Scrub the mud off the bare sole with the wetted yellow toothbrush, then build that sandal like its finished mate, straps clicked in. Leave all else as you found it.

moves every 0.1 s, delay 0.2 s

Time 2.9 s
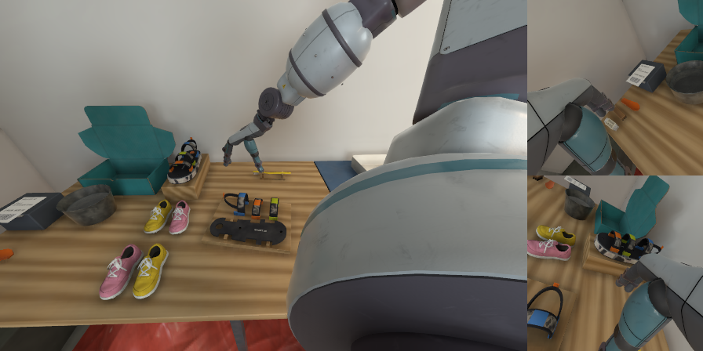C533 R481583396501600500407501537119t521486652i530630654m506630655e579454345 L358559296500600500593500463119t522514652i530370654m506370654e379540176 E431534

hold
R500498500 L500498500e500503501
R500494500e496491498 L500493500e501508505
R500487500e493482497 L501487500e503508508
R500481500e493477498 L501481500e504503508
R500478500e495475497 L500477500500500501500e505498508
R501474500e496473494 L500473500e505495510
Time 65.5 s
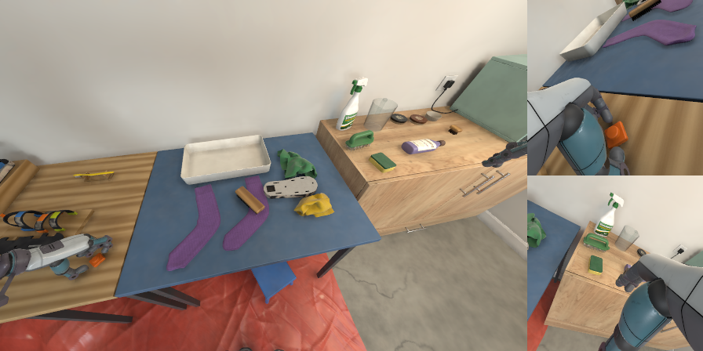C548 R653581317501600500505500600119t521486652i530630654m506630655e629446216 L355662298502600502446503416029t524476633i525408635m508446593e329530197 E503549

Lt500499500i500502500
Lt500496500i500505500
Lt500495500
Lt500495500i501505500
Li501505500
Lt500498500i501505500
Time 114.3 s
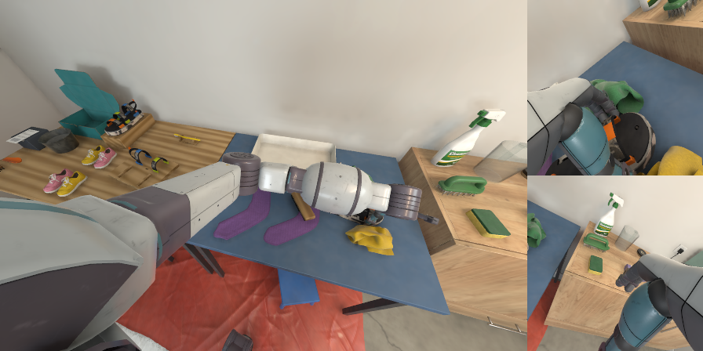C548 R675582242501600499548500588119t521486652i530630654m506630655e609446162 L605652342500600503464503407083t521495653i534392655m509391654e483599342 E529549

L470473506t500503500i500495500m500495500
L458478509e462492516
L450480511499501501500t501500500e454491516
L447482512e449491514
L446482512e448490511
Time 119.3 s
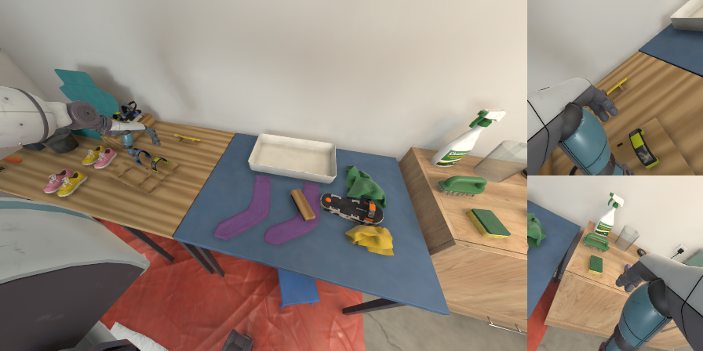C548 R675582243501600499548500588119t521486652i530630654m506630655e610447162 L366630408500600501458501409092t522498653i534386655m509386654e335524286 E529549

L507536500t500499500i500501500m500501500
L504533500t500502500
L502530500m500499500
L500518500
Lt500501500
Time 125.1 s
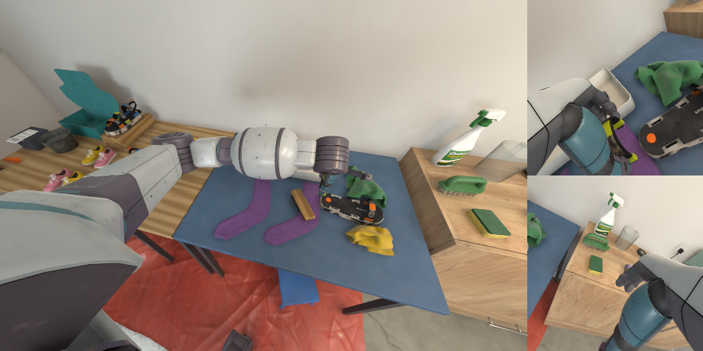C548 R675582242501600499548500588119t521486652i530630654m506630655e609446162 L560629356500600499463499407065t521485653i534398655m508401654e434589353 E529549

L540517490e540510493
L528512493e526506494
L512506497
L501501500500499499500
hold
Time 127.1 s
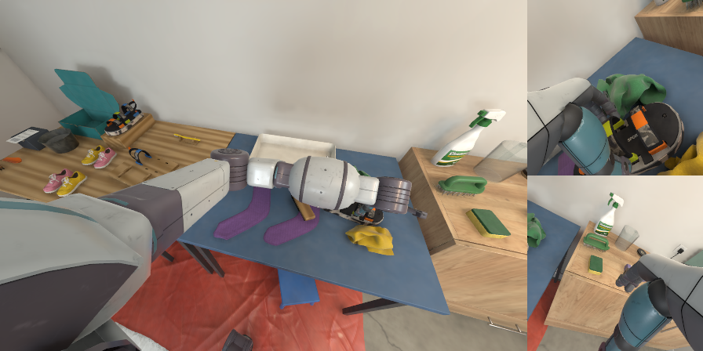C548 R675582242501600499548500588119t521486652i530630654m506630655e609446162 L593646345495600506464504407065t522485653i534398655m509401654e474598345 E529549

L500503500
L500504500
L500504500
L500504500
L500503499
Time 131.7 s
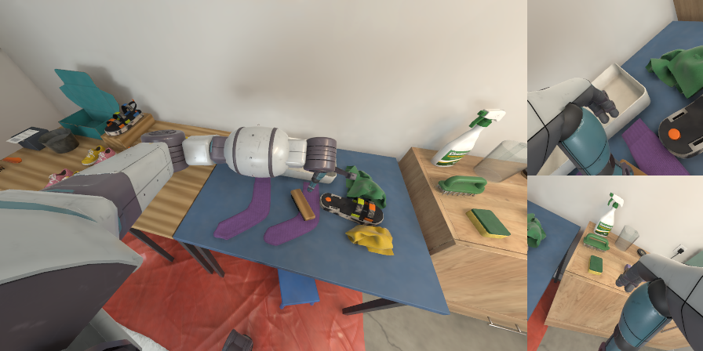C548 R675582242500600499548500588119t521486652i530630654m506630655e610447161 L547632367495600505463503407084t521494653i534390655m509390654e428587353 E529549

L449496522e446482488
L449497521e447480486
L448497521499500499500e449480483
L448495522e450479480
L448496522e453477479
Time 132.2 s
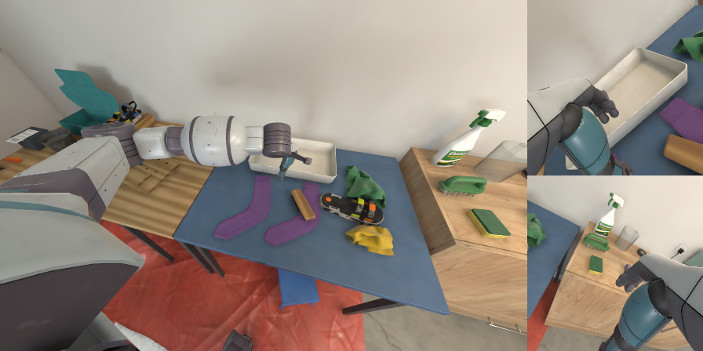C548 R675582242500600499548500588119t521486652i530630654m506630655e610447161 L520630379495600505461502408084t521494653i534390655m509390654e398577348 E529549

L449496522e456475478
L449497521e459475477
L449496522
L448496522499500499500
L448495522
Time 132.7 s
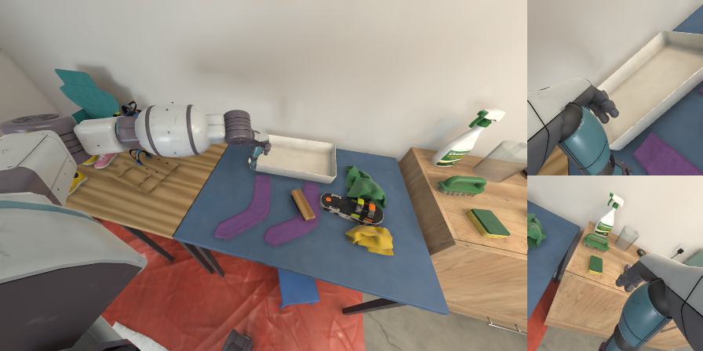C548 R675582243500600499548500588119t521486652i530630654m506630655e610447161 L492628391496600504461502408084t521494653i534390655m509390654e374565337 E529549

L448496521
L449496521
L449495521500501499500
L448496521
L448496521
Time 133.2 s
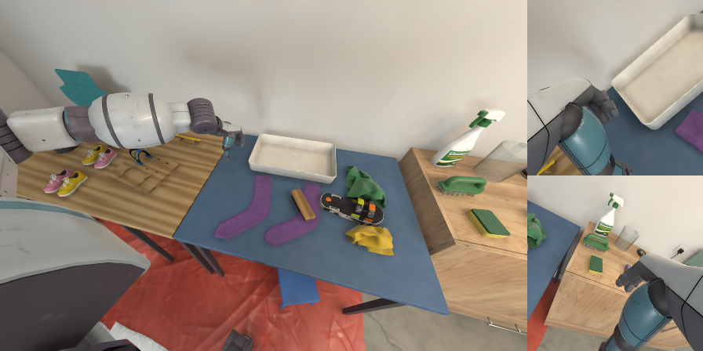C548 R675582243501600499548500588119t521486652i530630654m506630655e610447162 L465625402497600503461502408084t521494653i534390655m509390654e357553323 E529549

L448496522
L448496522499500500500
L449496521
L449496521
L448496521500500499500
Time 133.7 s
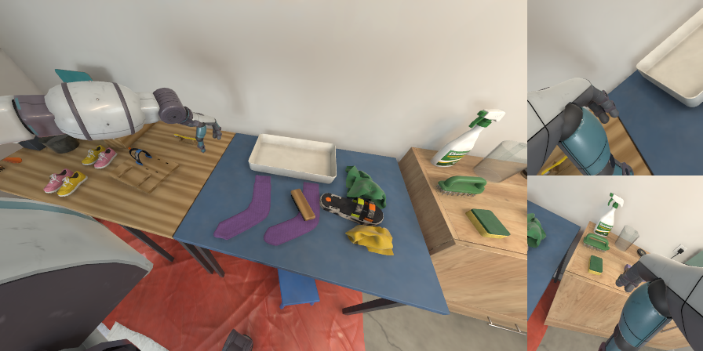C548 R675582243501600499548500588119t521486652i530630654m506630655e610447162 L437623414497600502460501409084t521494653i534390655m509390654e347542312 E529549

L447497520
L446499518
L447500516500500500500e494495491
L446501515e495497492
L446502514e497497494
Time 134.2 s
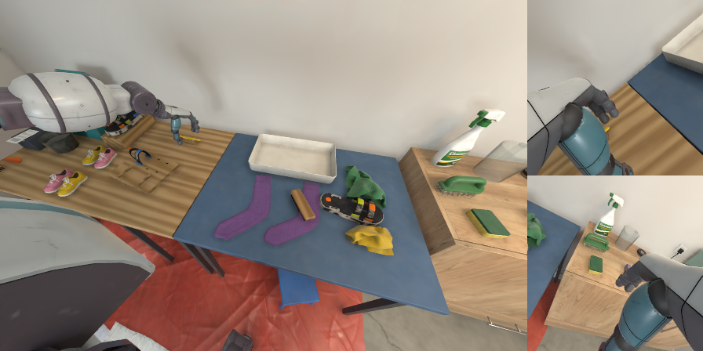C548 R675582243501600499548500588119t521486652i530630654m506630655e610447162 L408622424498600502459501409084t521494653i534390655m509390654e343536306 E529549

L445503512500500500500e498496496
L445507509e498500497
L445506509500501500500
L445507508
L445509505
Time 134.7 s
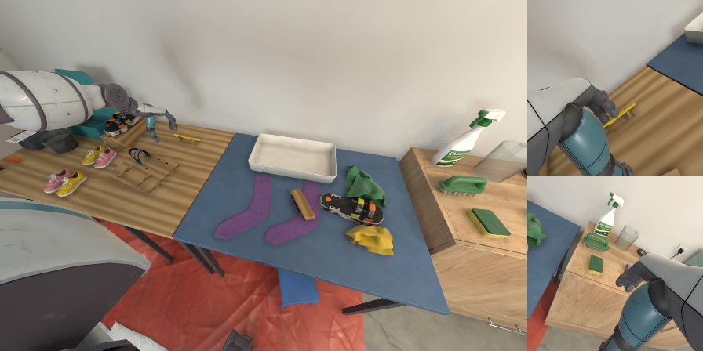C548 R675582242500600499548500588119t521486652i530630654m506630655e609446162 L379623430499600501459501409084t521494653i534390655m509390654e341534303 E529549

L446510503499500500500
L450510502
L458508502500500500500
L472506501
L488503500
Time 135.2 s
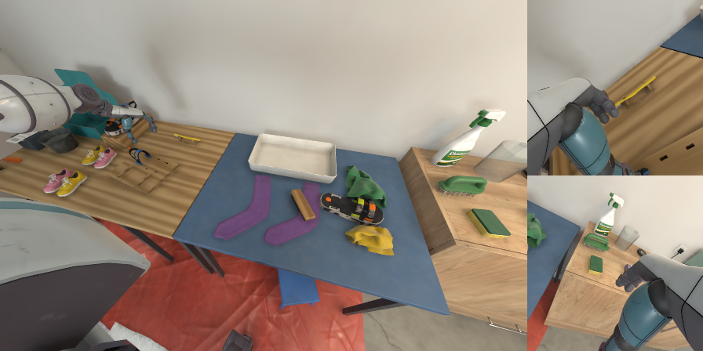C548 R675582242501600499548500588119t521486652i530630654m506630655e609446162 L351628433500600500458500409084t521494653i534390655m509390654e342536304 E529549

hold
hold
hold
L500502498t500498501
L498510488t500497501i500503500m500503500
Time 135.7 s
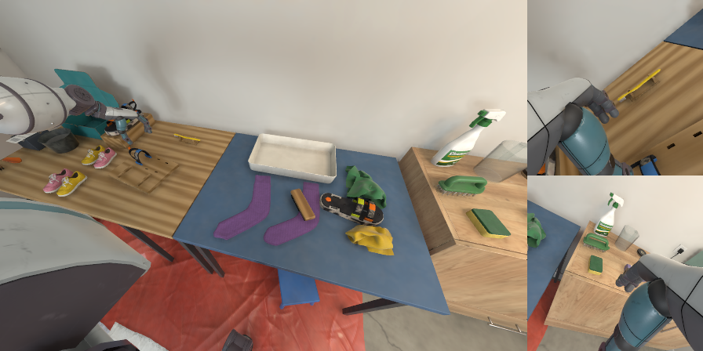C548 R675582242501600499548500588119t521486652i530630654m506630655e609446162 L346629433500600500458500409084t521494653i534390655m509390654e343538305 E529549

L497519476t500493501i500502500
L496524470t500499500i500500499m500501500
L497525471500499500500t500500499i500501500m500501500
L498526480t500492499i500505500m500505499
L499527489t500501500i500501500m500501500
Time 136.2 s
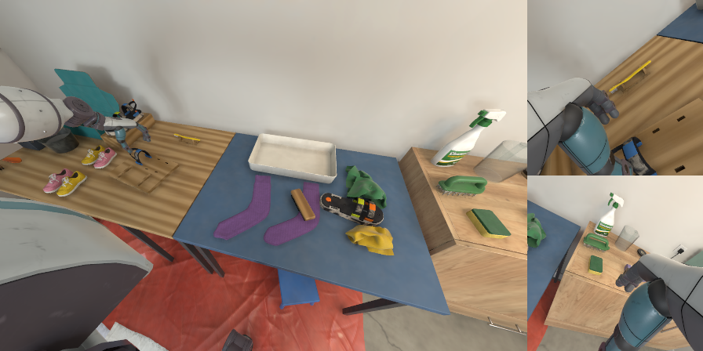C548 R675582242501600499548500588119t521486652i530630654m506630655e609446162 L345637423500600500458500409078t521490654i534392654m509392654e340534301 E529549

L500528496m500499500
L500525499i500498500
L500515500
hold
hold
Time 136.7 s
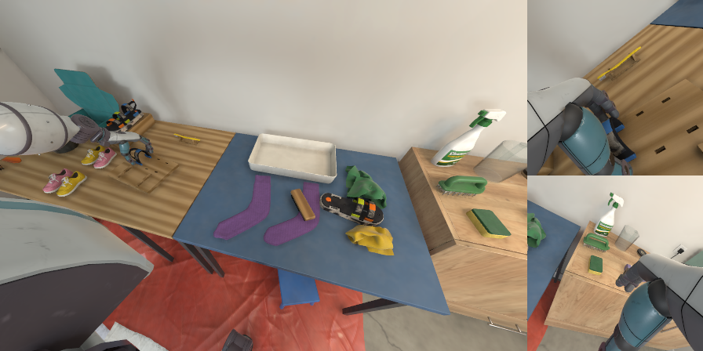C548 R675582242501600499548500588119t521486652i530630654m506630655e609446161 L345651418500600500458500409077t521491653i534393654m509393654e340536301 E529549

hold
Lt500498500i500502500m500502500
Lt500495500i500506500m500505500
Lt500492500i500509500m500508500
Lt500490500i500510500m500510500
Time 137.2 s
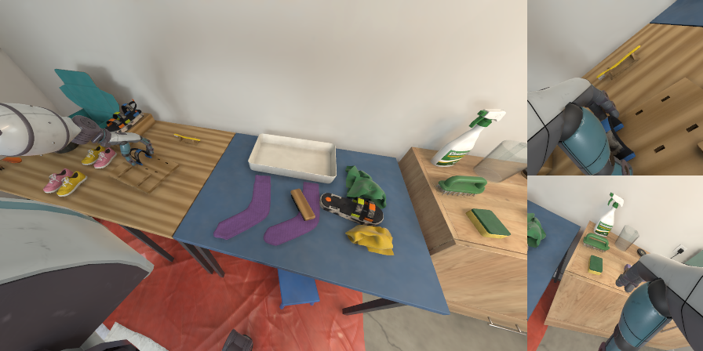C548 R675582242501600499548500588119t521486652i530630654m506630655e609446162 L345651419500600500458500409076t521490653i534394654m509394654e341537302 E529549

Lt500489500i500510500m500511500
Lt500491500i501500500m500505500
Lt500498500i500502500m500501500
Lt501489498i499506499m500504498
Lt502481496i498512498m499509497
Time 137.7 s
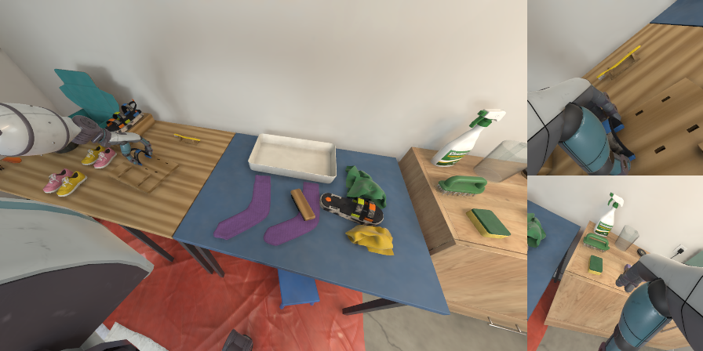C548 R675582242501600499548500588119t521486652i530630654m506630655e609446162 L345651419500600500458500409058t521481654i534402655m509404655e341537302 E529549

Lt502478496i499512498m499510497
L500498500t502476496i499514498m500512498
L501486500
L503472502
L512466506
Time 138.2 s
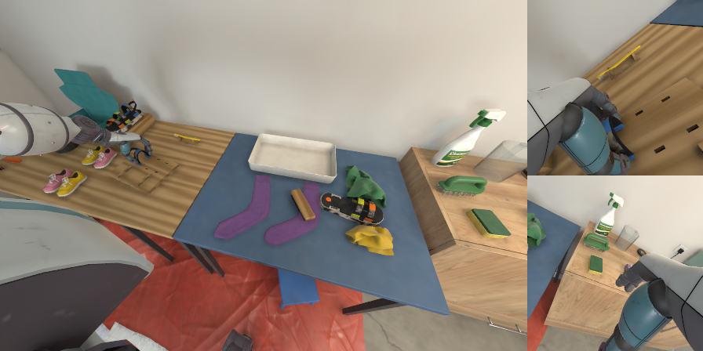C548 R675582242501600499548500588119t521486652i530630654m506630655e609446162 L345650418500600500458500409055t521480653i534404654m509405654e341536301 E529549

L523468509
L534471515
L540472518
L544473518
L546473516
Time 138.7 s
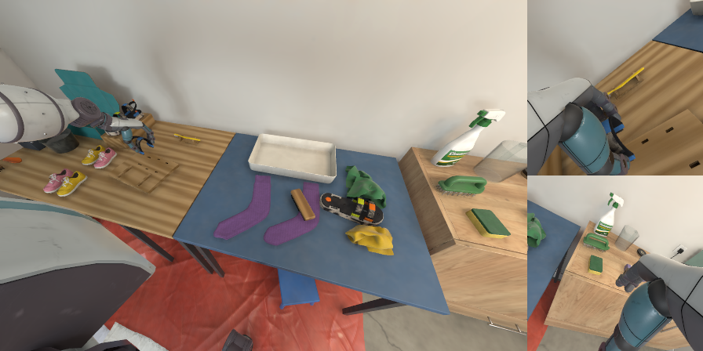C548 R675582242501600499548500588119t521486652i530630654m506630655e609446162 L356634424500600500459500409055t521480653i534404654m509406654e339531299 E529549

L548476511
L550479505
L551484498500500499500e501503503
L552488493e500505501
L552492487e500502500
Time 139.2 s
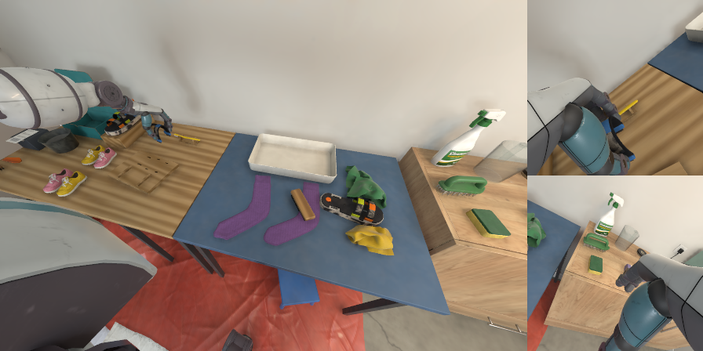C548 R675582242501600499548500588119t521486652i530630654m506630655e609446162 L381621429500600500459500409055t521480653i534404654m509406654e341532302 E529549

L551496482
L550498479
L551499478500499499500
L551499478
L550499478499500500500
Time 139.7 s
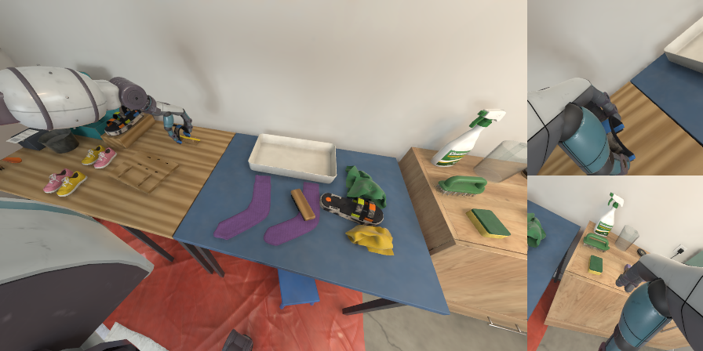C548 R675582242501600499548500588119t521486652i530630654m506630655e610446162 L409618421500600500459500409055t521480653i534404654m509406654e341533302 E529549

L550499479
L550499479
L550499479
L550498479
L551499478
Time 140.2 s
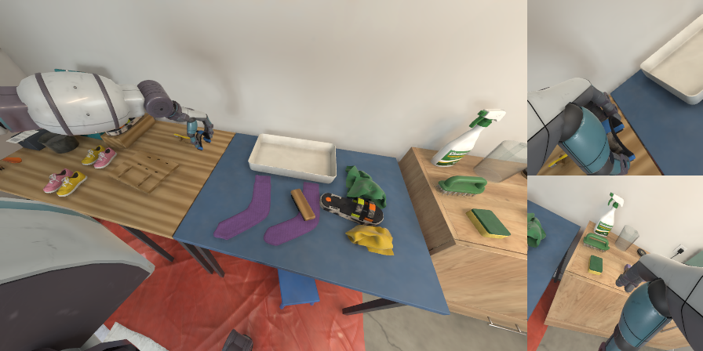C548 R675582242501600499548500588119t521486652i530630654m506630655e609446162 L436617409500600500460500408055t521480653i534404654m509406654e343536306 E529549

L550499478
L550499479
L550499479e519522523
L551499478e523520526
L550499479500499500500
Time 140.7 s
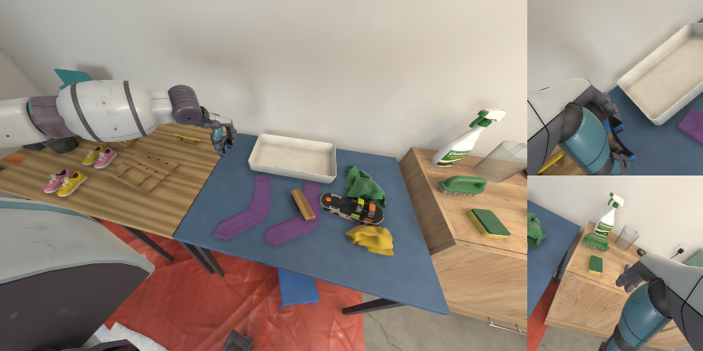C548 R675582242501600499548500588119t521486652i530630654m506630655e610446162 L462617398500600500460500408055t521480653i534404654m509406654e350546316 E529549

L550500479
L550502479
L551503479
L551505479
L550506480e542526526
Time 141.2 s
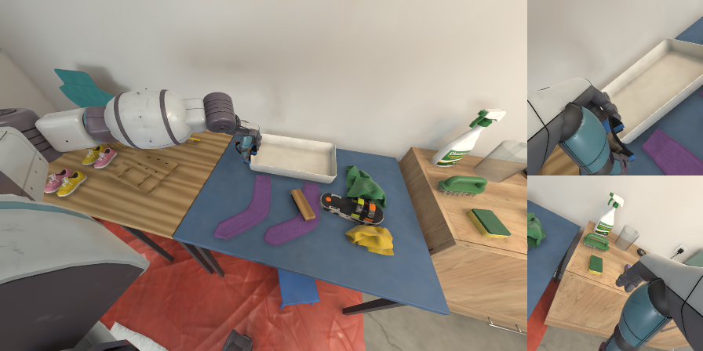C548 R675581242501600499548500588119t521486652i530630654m506630655e609446162 L489616386500600500461500408055t521480653i534404654m509406654e364558330 E529549

L550508480e545525524
L550510480e547525522
L550512480e549525520
L549514481e550525517
L549514482e551524514
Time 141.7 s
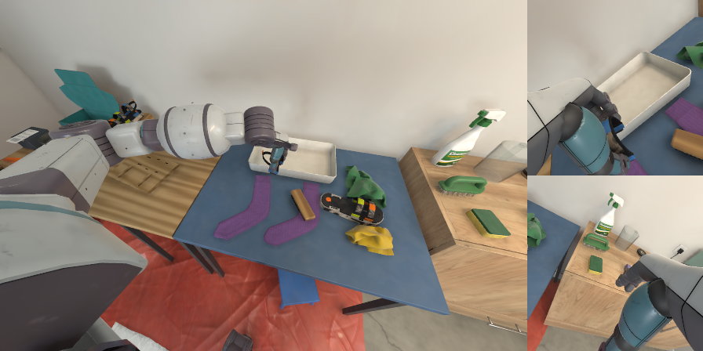C548 R675582242501600499548500588119t521486652i530630654m506630655e609446162 L516621375500600500461500408055t521480653i534404654m509406654e387573343 E529549

L549516482500500500500e551523511
L548518482t504476496e551523508
L547519482e550522505
L545520483e548520502
L540518486501499500500e543516500
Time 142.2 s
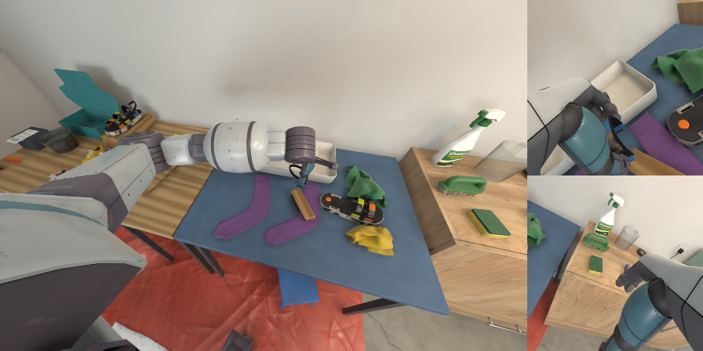C548 R675582242501600499548501588119t521486652i530630654m506630655e609446162 L542629365500600500461500408055t522481653i534404654m509406654e414586350 E529549

L532515489e534513499
L518508494
L506503498
hold
hold
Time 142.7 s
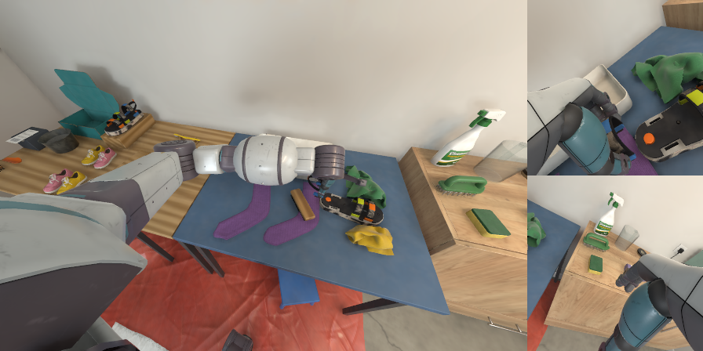C548 R674582242500600499548501588119t521486652i530630654m506630655e609446162 L558637360500600500462500407055t523481653i534404654m509406654e433594351 E529549

L512503495500501499500t501476496
L526506490
L533507488499501500500e531507499
L532507489499501499500e530505499
L525508491e523505497
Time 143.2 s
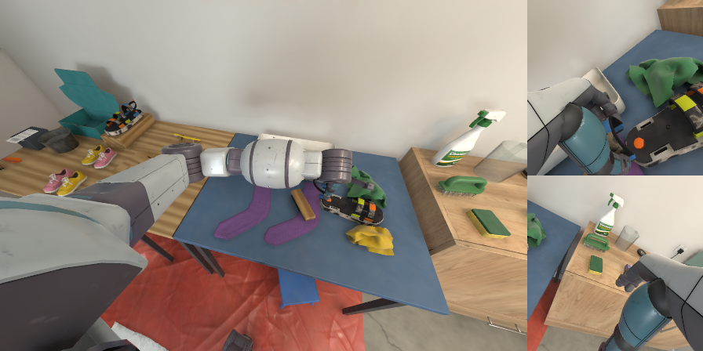C548 R675582242501600499548500588119t521486652i530630654m506630655e610446162 L566638357501600500461500408055t522481653i534404654m509406654e439596350 E529549

L517510493
L510511496
L504514498
L502509499
hold
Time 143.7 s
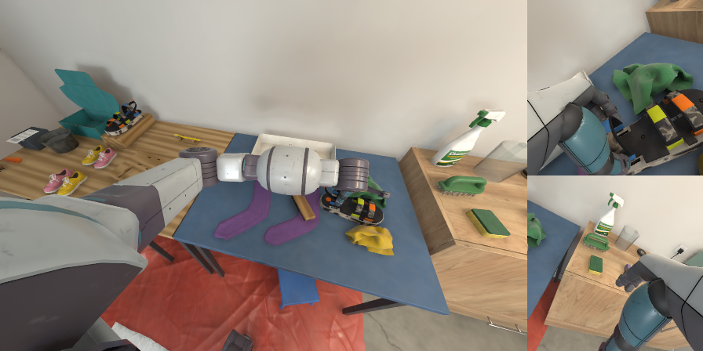C548 R675582243501600499548500588119t521486652i530630654m506630655e610446162 L576644353501600499461499408055t522481653i534404654m509406654e450599349 E529549

hold
hold
L500501499500498499500
L502501499500496499500
L502503499500496499500
L501503500
